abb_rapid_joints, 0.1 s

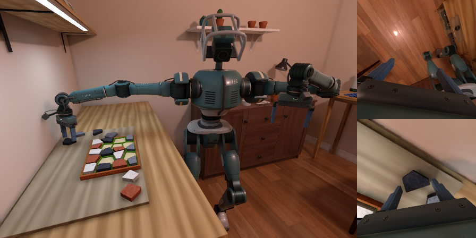R joints 90 102 -98 37 -82 82 149, 125 -824 42, 6 -4 -100, -56 -83 0, 77. L joints 96 57 -73 122 -74 107 38, 357 223 186, -1 0 -100, -50 -87 0, 110. Torso joints 351. Base. Camera 1005 -291 462, -93 6 -36, 7 100 -1
T_ROB_R: MoveAbsJ [90.3,102.0,-98.1,37.3,-81.7,81.9,149.0], vmax, fine, tool0;
T_ROB_R: g_MoveTo 76.8;
T_ROB_L: MoveAbsJ [96.5,57.3,-73.2,122.1,-74.2,107.0,38.0], vmax, fine, tool0;
T_ROB_L: g_MoveTo 109.9;
Set_torso [350.5];
Set_base [0.0,0.0,0.0];

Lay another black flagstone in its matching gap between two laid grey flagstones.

T_ROB_R: MoveAbsJ [90.4,102.1,-99.6,37.5,-80.7,80.8,149.0], vmax, fine, tool0;
T_ROB_R: g_MoveTo 68.8;
Set_base [0.1,-0.1,0.0];
